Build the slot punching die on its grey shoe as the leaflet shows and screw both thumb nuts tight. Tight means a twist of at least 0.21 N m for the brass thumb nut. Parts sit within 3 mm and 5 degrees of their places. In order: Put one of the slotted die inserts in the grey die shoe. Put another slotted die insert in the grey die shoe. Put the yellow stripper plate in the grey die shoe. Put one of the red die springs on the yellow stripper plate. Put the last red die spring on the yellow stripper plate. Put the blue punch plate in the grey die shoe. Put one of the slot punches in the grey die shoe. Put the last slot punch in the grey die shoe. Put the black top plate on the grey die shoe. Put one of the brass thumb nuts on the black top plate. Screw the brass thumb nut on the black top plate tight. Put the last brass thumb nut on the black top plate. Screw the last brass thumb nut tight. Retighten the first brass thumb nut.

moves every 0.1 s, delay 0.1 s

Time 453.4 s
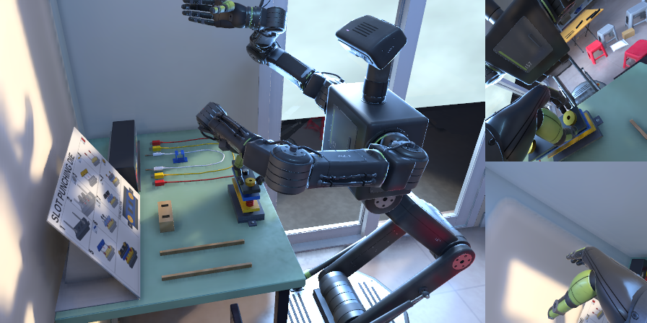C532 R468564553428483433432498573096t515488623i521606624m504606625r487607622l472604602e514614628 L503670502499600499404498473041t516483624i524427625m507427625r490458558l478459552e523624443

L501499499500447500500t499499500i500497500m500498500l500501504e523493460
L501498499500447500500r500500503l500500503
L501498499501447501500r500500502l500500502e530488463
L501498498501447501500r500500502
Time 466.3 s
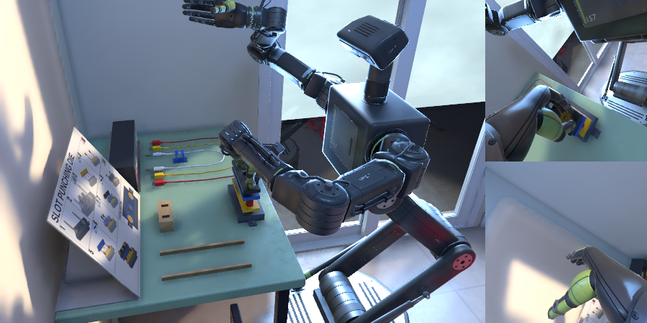C532 R468563552428483433432498573096t515488623i521606624m504606625r487607622l472604602e514614628 L504671501500600499471499404014t517468623i524443624m504434625r490457556l478459551e537630419

L495498502500500501500i497515493m502524488
Lt499470486i497513495m502521490
Lt499486496i498505498m499509497
L496498502500497500500t501500500i499499500m497501500
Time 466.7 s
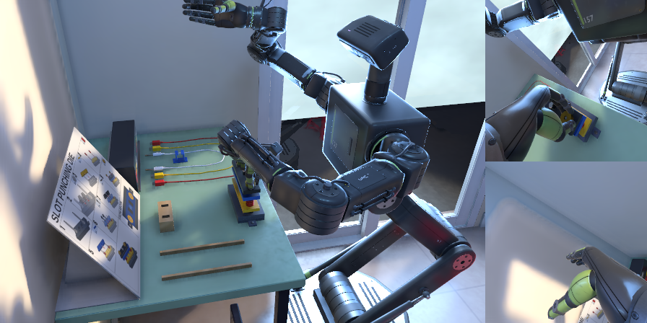C532 R468563552428483433432498573096t515488623i521606624m504606625r487607622l472604602e514614628 L504671501500600499470499405015t517468624i525444624m505433626r490457556l478459551e537630419

L495498503500495501500t500502500i500497500m499498500
L496498502500493501500t499504500i500496500m499496500
L497498502500487500500t497509500i499488500m500490500r500501502l500500502
L498499501500479500500t496509500i499488500m502495500r500502506l500501503
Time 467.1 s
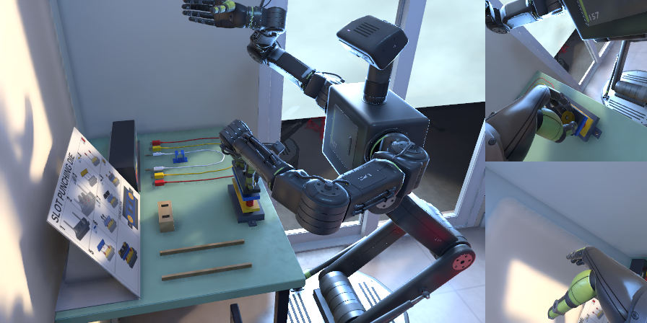C532 R468563553428483433432498573096t515488623i521606624m504606625r487607622l472604602e514614628 L503671501499600499477499403025t518473624i525437625m503430626r490457556l478459551e537630419

L500499500500468500500t496507500i498490500m503500500r500501505l501502506e517485486
L502499500500458500500t499501500i499497500e522473485
L503498500500457500500i500501500r500500502l500500503e520466491
L503498501501460500500t500498500r500500502l500500502
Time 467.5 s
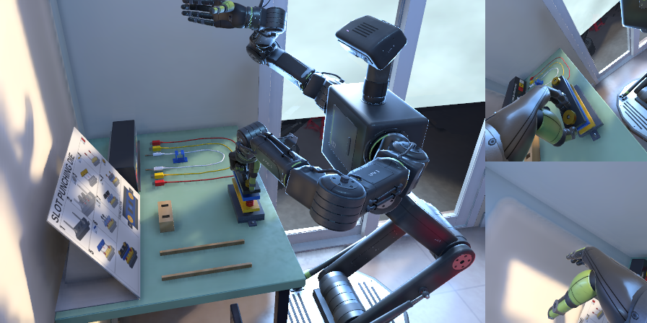C532 R468563553428483433432498573096t515488623i521606624m504606625r487607622l472604602e514615628 L503671502500600499528499404038t515480624i523426625m506428626r490459562l479461557e544623414

L501499501501464500500r500500502l500500502
L500499501500477500500t500499500r500500502
L500499500
Lr500501501
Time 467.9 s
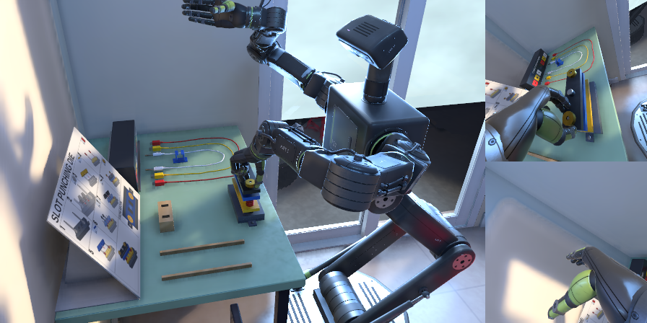C532 R468564553428483433432498573096t515488623i521606624m504606625r487607622l472604602e514614628 L503671502500600499564500423036t515479624i524428625m506428626r490459564l478461559e548613414

Lr500501501
Lt500496500i500504500m501506499r500501501
L502499500
Lt500496500i500505500m500506500
L501499500500501500500t500496500i500504500m500505500
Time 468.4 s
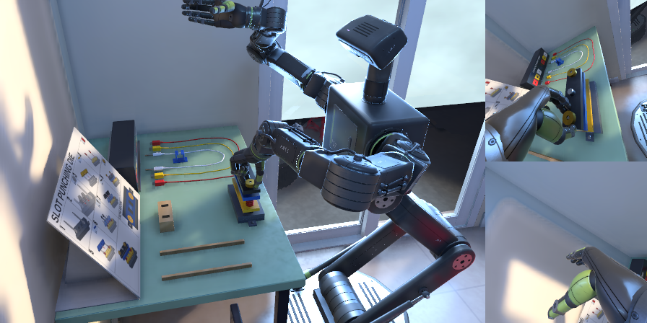C532 R468564553428483433432498573096t515488623i521606624m504606625r487607622l472604602e514614628 L503671502500600499564499423029t515476624i524431625m507433625r490460566l478460559e548612414

Lt500501500i500505500m500505500
L501499500500501500500i500505500m500500499
L501499499500502500500i500505500
L501499499500506500500i500503500m500499500
